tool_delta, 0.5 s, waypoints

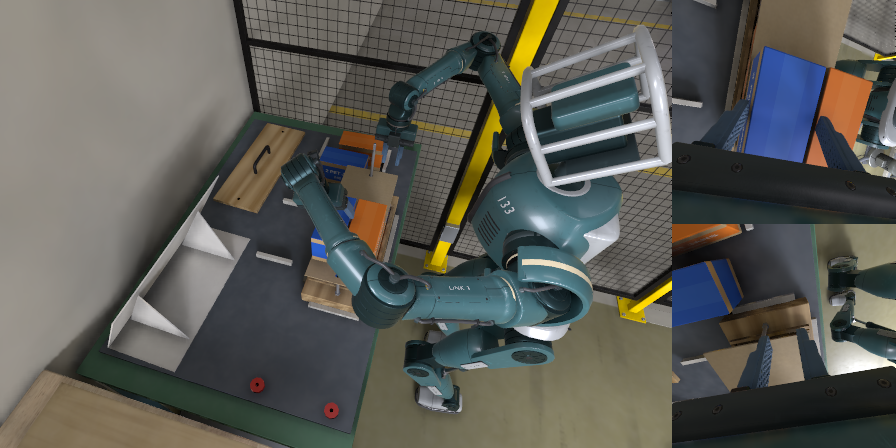R 177 794 855, -4 100 -8, 96 1 -28, 30. L 6 733 598, 34 91 25, 93 -27 -27, 78. Base. Camera 985, 1 79 61, 100 -1 0

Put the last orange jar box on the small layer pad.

R510489496501501510540 L506502477 B500500500
